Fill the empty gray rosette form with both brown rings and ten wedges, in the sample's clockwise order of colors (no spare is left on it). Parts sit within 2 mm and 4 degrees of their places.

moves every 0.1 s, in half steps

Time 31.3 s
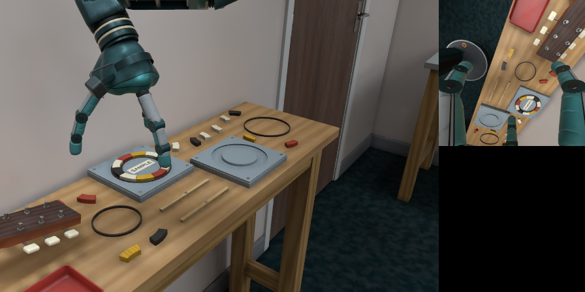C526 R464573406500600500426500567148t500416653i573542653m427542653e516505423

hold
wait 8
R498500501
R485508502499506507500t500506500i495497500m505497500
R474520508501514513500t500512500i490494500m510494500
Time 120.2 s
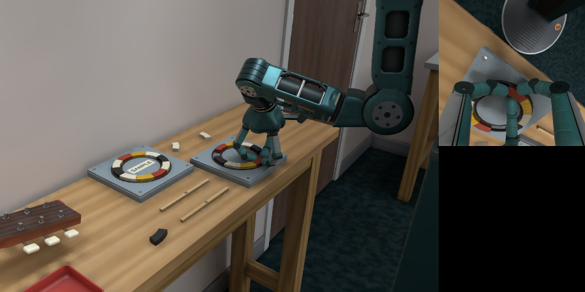C526 R526620479500600500452500412019t500484635i516509637m484509637e580569442

R498488501t500496500i503502500m497502500
R496478506500498500500t500491501i507504500m493504500
R490472514500494500500t500491501
R475478532500486500500i505503499m496502499
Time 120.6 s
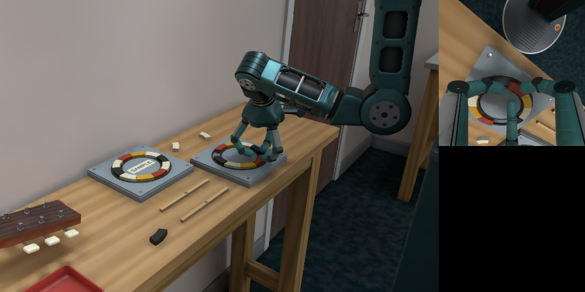C526 R525616480500600500453500412033t500476636i522513637m478513637e578569443

R456488553500476500500i502501499
R438496574499468498500
R426498586500462500500
R420498594500458500500
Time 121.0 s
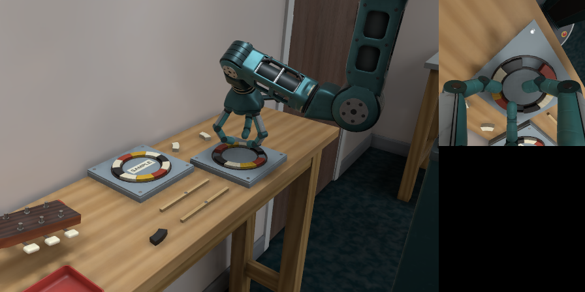C526 R513615494500600499474499403038t500473636i524514636m477513636e566569448

R422500594503456501500
R425504591503458501500
R431508582503462501500
R446516565501470502500
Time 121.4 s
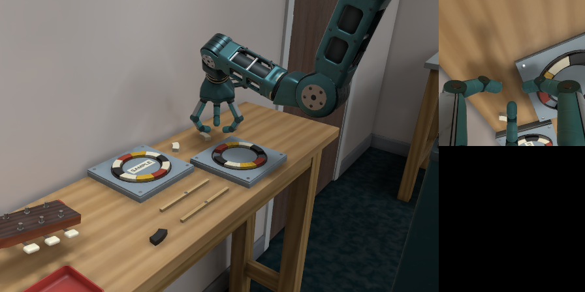C526 R497616514501600499504499400038t500473636i524514636m477514636e551567459

R462524542501480502500
R480524522503490501500
R494518506
R499514498
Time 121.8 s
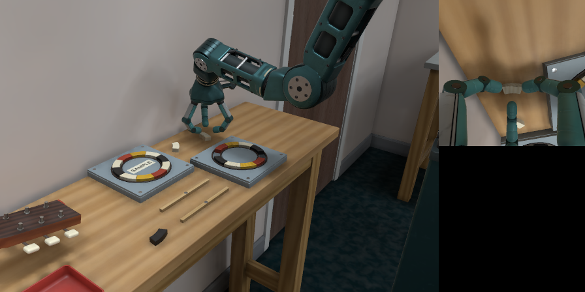C526 R492620520501600500514500401038t500473636i524514636m477514636e546565463

R501512497501500502500
R499508498
R500504500
hold
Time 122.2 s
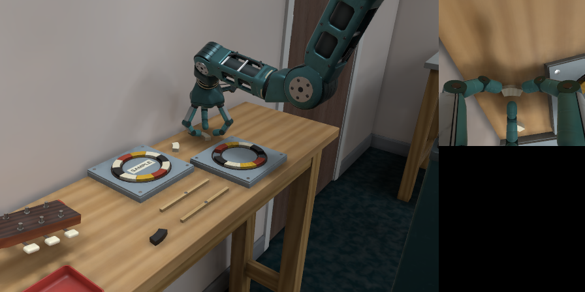C526 R492622520500600500514500401038t500473636i524514636m477514636e547565462

hold
hold
R502502499t500506500i496498500m504498500
R502506499
R500510500i496498500m504498500
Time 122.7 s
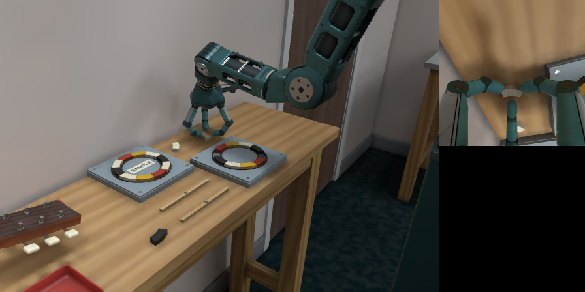C526 R492622520500600500514500401031t500477636i521512636m479512636e547565462

R500512500t500503500i496498500m504498500
R500508500i496498500m504498500
Rt500502500i496498500m504498500
Rt500503500i496498500m504498500
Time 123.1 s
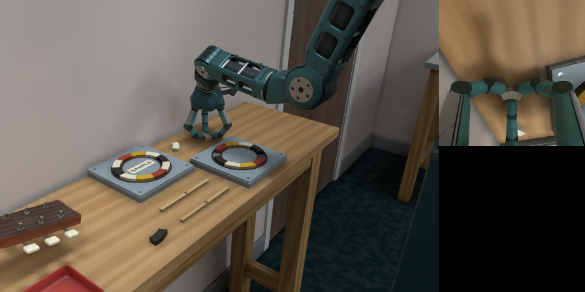C526 R492624520500600500514500401023t500480636i517510636m483510636e547565462

Rt500504500i496498500m504498500
Rt500499500i499499499m501499499
Rt500501498i496498497m504498497
R500500500i496498496m505497496
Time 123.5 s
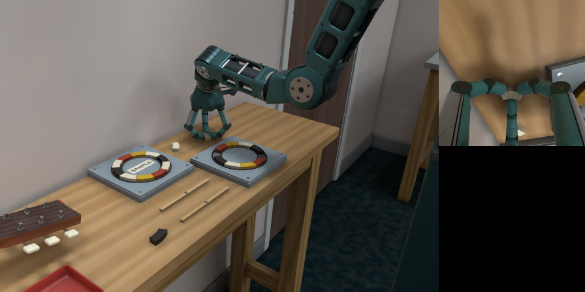C526 R492624520500600500514500401021t500481636i516509637m484509636e547565462

R500490500i496498497
R500478500
R505462496500502500500
R513454489500506500500
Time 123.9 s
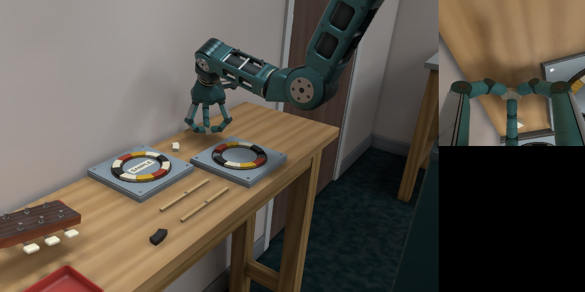C526 R493618519500600500512500401021t500481636i516509636m484509636e547565462

R530462471500516500500
R550478454500526500500m504497497
R571492436499536498500
R584498423497542499500
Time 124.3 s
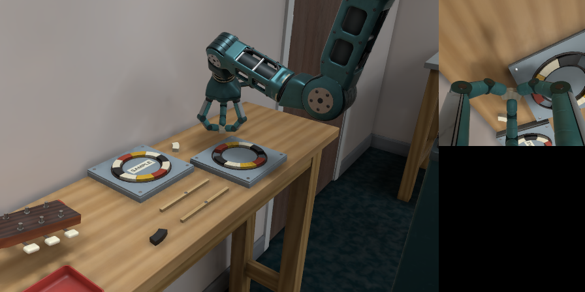C526 R505614508500600501491501400021t500481636i516509636m484509636e555568455

R590500417498546501500
R590502417499548498500
R586506423499544498500
R576508432499540498500
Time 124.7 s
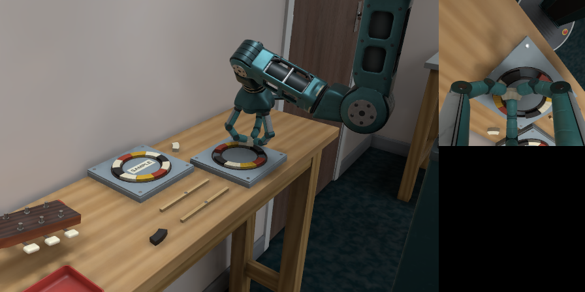C526 R523614491499600501460501409021t500481636i516509636m484509636e571569445

R557508449497530499500
R533508468497518499500
R516510486i497499498m504498498
R505510496t500501500m503498499
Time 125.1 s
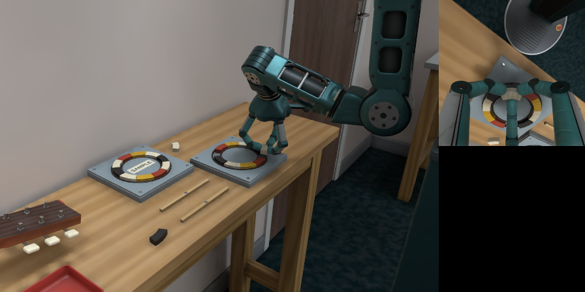C526 R530616485500600500449500414021t500481636i516509636m484509636e579569441

hold
Rm503498498
hold
Rt500500499
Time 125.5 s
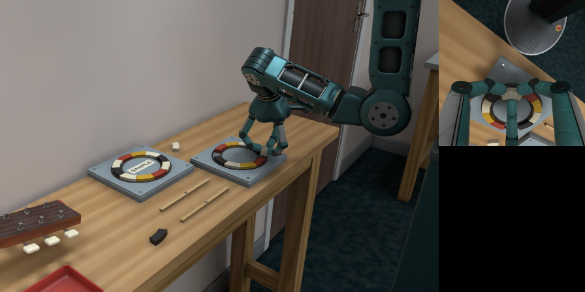C526 R530617485500600500449500414021t500481636i516509636m483510636e579569441

hold
hold
R498504501500496500500
R497508499500494500500i498499498
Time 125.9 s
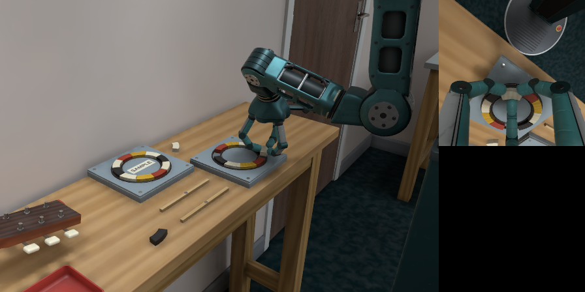C526 R530617485500600500451500413021t500481635i516509636m484510636e579569441

R499510498
R500508500500498500500
R496506501
R496504499i498499499m503497498
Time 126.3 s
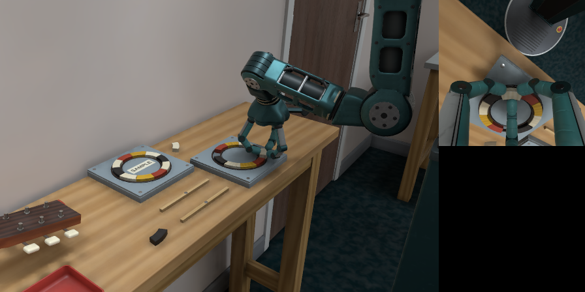C526 R529619485500600500452500412021t500481635i516509636m484510636e580569441

R496506499
R498510501
R500508500
R500506500t500501500i497499498
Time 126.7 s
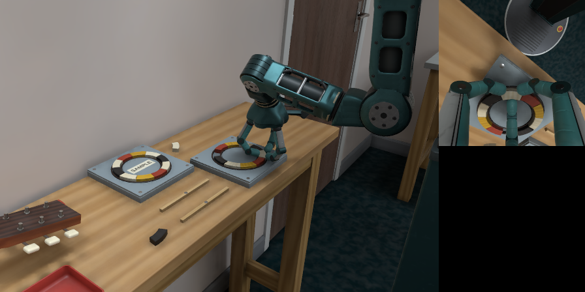C526 R529620485500600500452500412021t500480635i516509636m484509636e579569441

hold
hold
hold
Ri499500499m502499499
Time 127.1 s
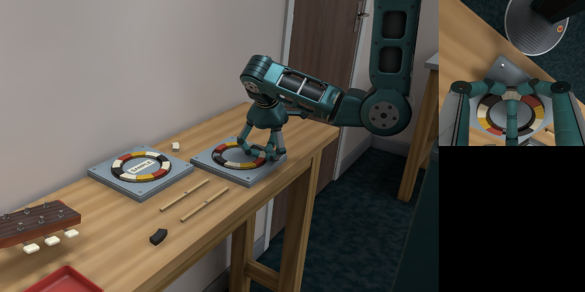C526 R529621485500600500452500412021t500480636i516509636m484509636e579569441

Rt500500499i499500500m501500500
Rt500499500i501501500m499501500
Rt500498500i502501500m498501500
R500494500t500497500i503502500m498501500
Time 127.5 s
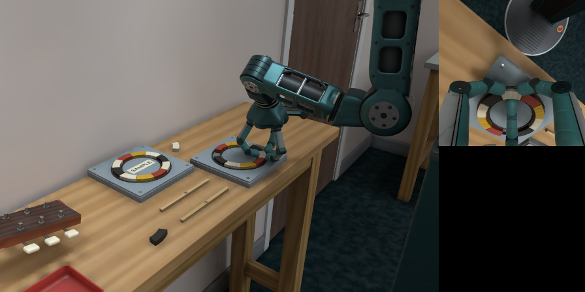C526 R529621485500600500452500412024t500479636i517510636m482510636e579569441

R500486500t500496500i504502500m497502500
R492476503t500494500i506503500m495503500
R480472504500498500500m495503500
R452480514500496500500t500497501
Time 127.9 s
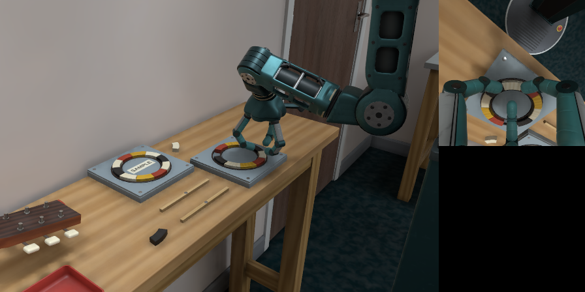C526 R526616486500600500453500412036t500473636i522513636m478513636e577569442

R425490523500496500500
R398496530500494500500
R382498533500492500500
R377498535500492500500
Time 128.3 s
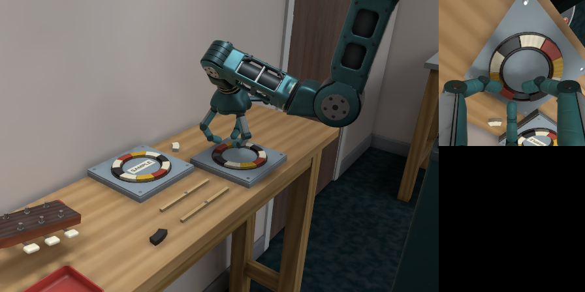C526 R504615492500600500457500410037t500473637i523513636m477514636e559569450

R379500534500494500500
R381502534501494502500
R388506531501494502500
R412516526501494502500
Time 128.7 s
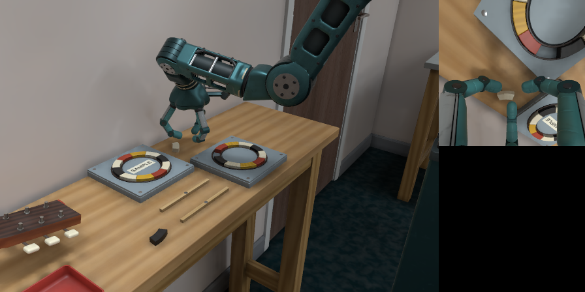C526 R479616499501600500461500408038t500473637i523513636m477514636e536562459

R439524518
R469524508501498502500
R491518503
R500514500
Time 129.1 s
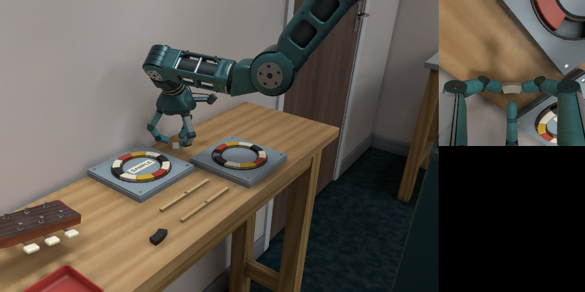C526 R473621501500600500463500407038t500473637i523513636m477514636e528558461

R502512499
hold
hold
hold
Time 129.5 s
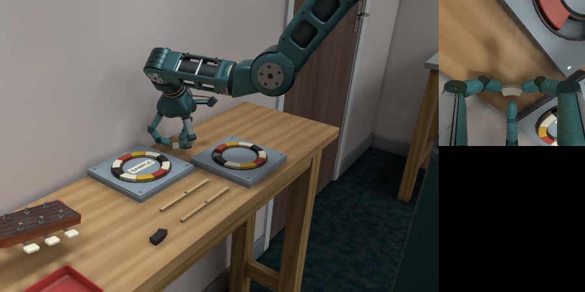C526 R473622501500600500463500407038t500473637i523513636m477514636e528558461

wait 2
R503504501t500506500i496498501m504498501
R503508501
R503510501i496498500m504498500
R500510500t500503500i495497500m505497500
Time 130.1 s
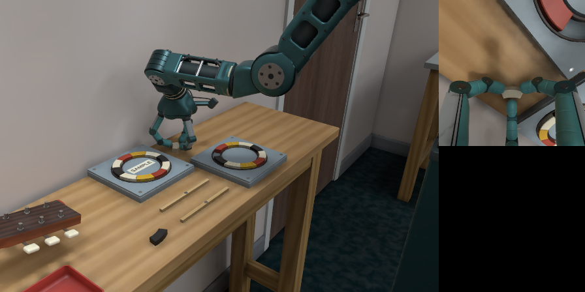C526 R474623501500600500463500407029t500478637i520512637m480512637e528558461

R500508500t500503500i495497500m505497500
Rt500503500
Rt500504500i495497500m505497500
Rt500499499i498499499m502499499
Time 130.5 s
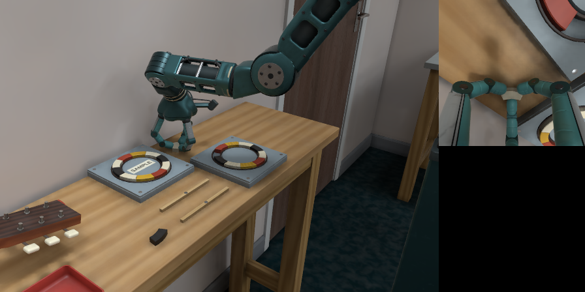C526 R474624501500600500463500407021t500481637i516509638m483510638e528558461

Rt500501498i496498497m504498497
Rt500502497i495497495m506497495
R500498500i495497496m505497496
R500488500t500502499
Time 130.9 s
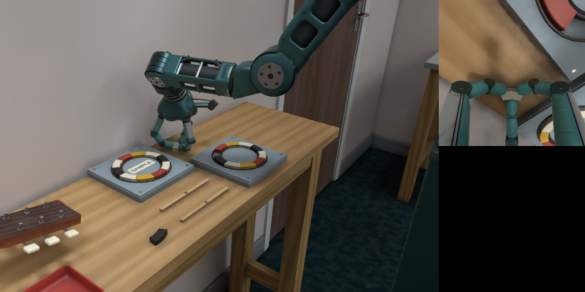C526 R474624501500600500463500407020t500481635i515509637m483510637e528558461

R500474500i496498497
R500460500500506500500
R500452500496514501500
R500464500485532507500
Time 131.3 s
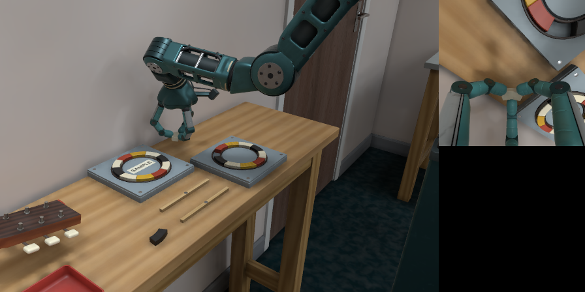C526 R474615501498600498456498410020t500481636i515509637m483510637e528558462

R503482501475552515500
R505494503472568522500
R504500501471576527500i496498497
R508502497475578532500
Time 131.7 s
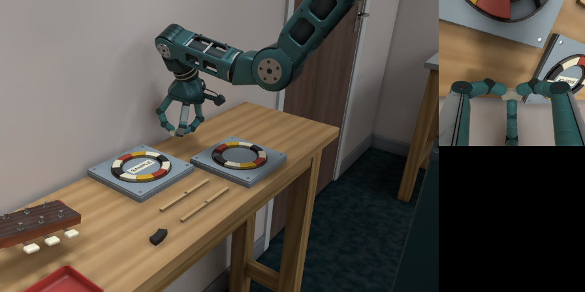C526 R474614501476596484421471446020t500481636i515509636m483510637e530557467

R511500494480578534500t500501500
R512500492487578532500
R512500492494578525500
R513502489497578522500
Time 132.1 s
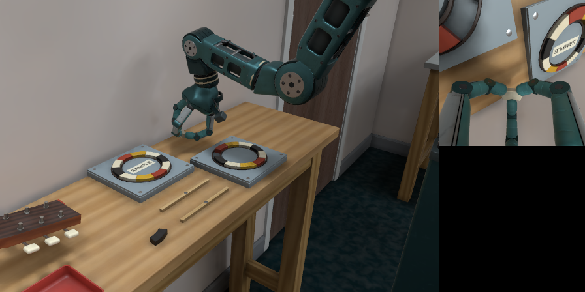C526 R475614500450587500413450498020t500481636i515509636m483510637e542563464

R513502487501580521500
R514502485503580514500
R518500484501580504500
R520500483500580500500
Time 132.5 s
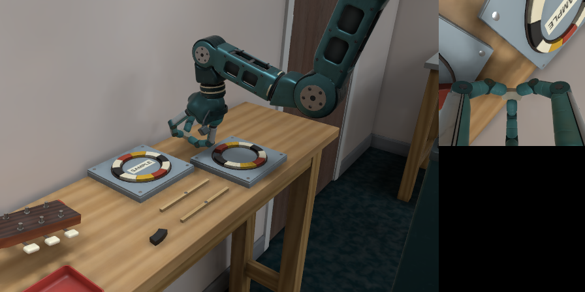C526 R479614497453583531431444545020t500481636i515509636m483510637e551567456

R521500482498580501500
R523500482495580497500
R527500480492582496500
R529500480490582495500
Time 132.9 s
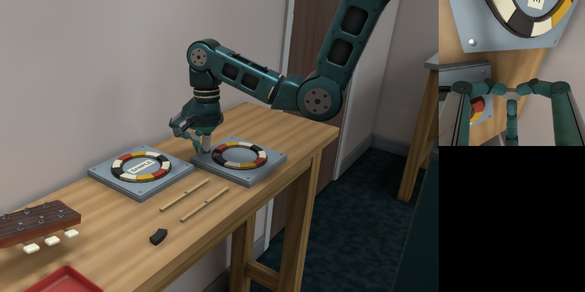C526 R485614493479585549468447578020t500481636i515509636m483510637e551567454

R532500481486580496500
R532500481478580497500
R534500482468580500500i496499497
R534502482460574507500i496499497
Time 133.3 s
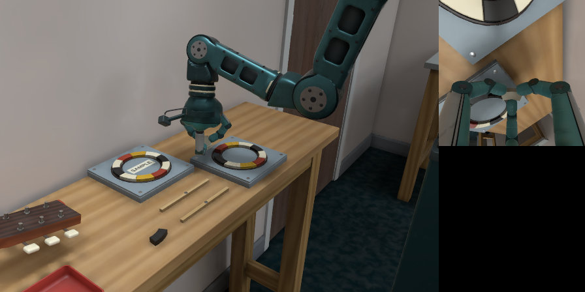C526 R492614489506593536518463591020t500481636i515509636m483510637e550567455

R533504485454566513500i496499497
R528504490451550518500i496499498
R520504496454532520500i496499498
R510508499473516513500i496499498
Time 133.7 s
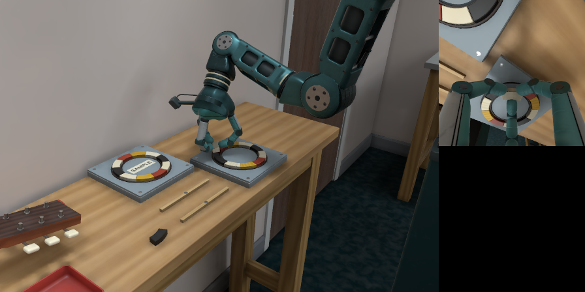C526 R498615486501600502550498586020t500481636i515509636m483510637e555568457

R502510499i496499498m506496497
R499508498498500501500i496499498m506496497
Ri496499498m506496496
Ri496499498m506496496
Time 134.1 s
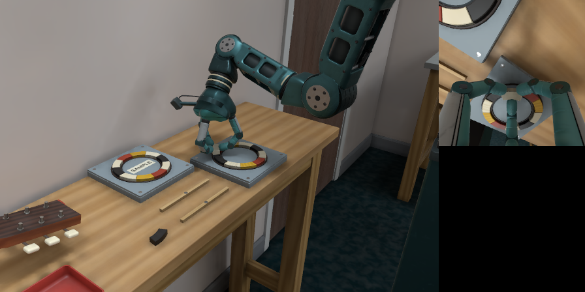C526 R498617485500600500551500586020t500481636i515509636m483510637e556568458

Ri496499498m506496496
Ri497499499m505497497
Rt500499500i497500499m504497497
Ri497500499m504497497
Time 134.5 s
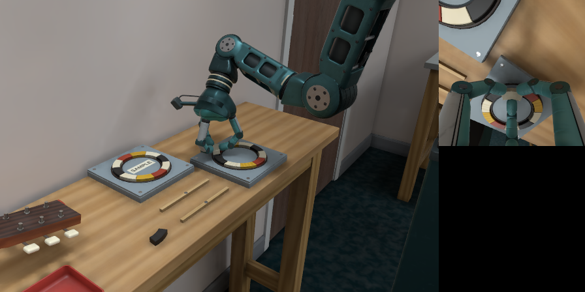C526 R498617486500600500551500586021t500481636i515509637m483510637e556568458

Ri497500498m504497497
Ri497500498
R498502501500496500500t500501499i497500498
R496506501500492500500i497500498
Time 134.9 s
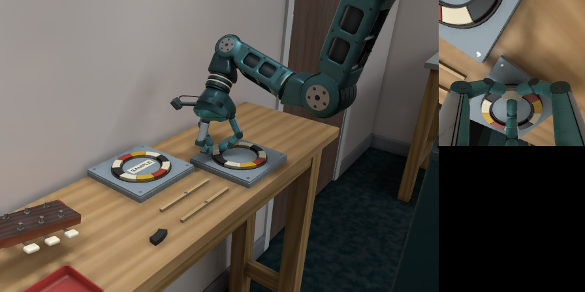C526 R497617486500600500549500587021t500480636i516509636m484509636e555568458

R498508501i497500499m504497498
R500508500i497500499m504497498
R502506499i497500499m504497498
R504504501i497499498m504497497
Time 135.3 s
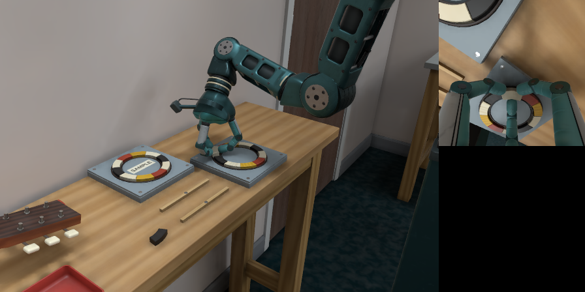C526 R497619486500600500548500588021t500480636i516509637m484509636e555568458

R504506501i497499498m504497497
R502510499i497499498m504497497
R499508498
R499506498i497499499m504497498
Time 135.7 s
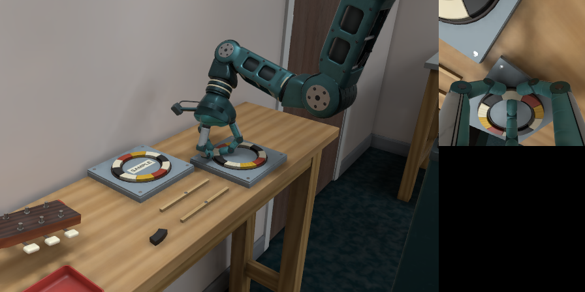C526 R498620486500600500548500588021t500480636i516509637m484509636e556568458

Ri497499499m504497498
Rt500501500i497499498m504497498
Ri497499498m504496497
Ri497499498m504496497
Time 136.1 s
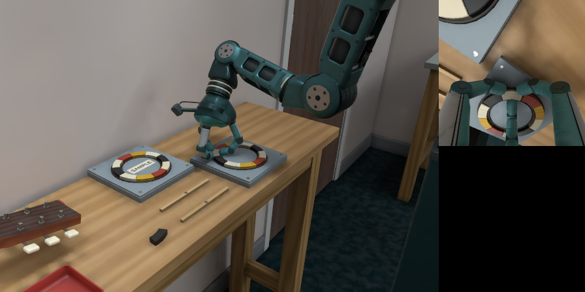C526 R498620485500600500548500588021t500480636i516509637m484510636e556568458

Ri498500499m503497498
R500500500500498500500t500500499i499500500m501499500
Rt500499500i501500500m499500500
Rt500498500i501501500m499501500
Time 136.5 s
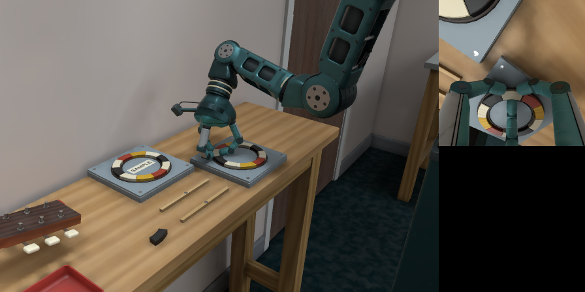C526 R498620485500600500547500588022t500480636i516509637m483510637e555568458

R500498500t500497500i502501500m498501500
R500490500t500497500i503502500m497501500
R500476500504500499500t500494500i507504500m495503500
R497452499515502493500t500490501i510506500m491505500
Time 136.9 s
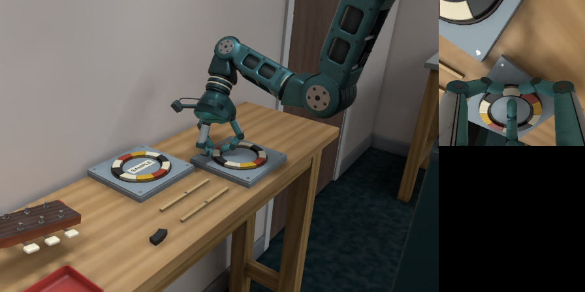C526 R498617486501600502547498588031t500475636i520512637m479512637e555568457

R495436497530502483500t500492501
R489444499547504471500t500496500
R484458501554510467500
R480468504527514485500
